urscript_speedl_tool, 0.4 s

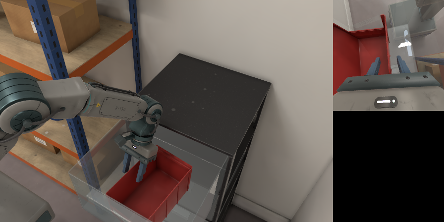R -101 776 521, -23 91 -35, -80 4 60, 47. Camera 876, 1 69 72, 100 -1 0

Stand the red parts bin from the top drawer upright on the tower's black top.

speedl(in_tool([0.001, 0.000, 0.002, 0.00, 0.00, 0.00]), a=5)
rq_move(145)
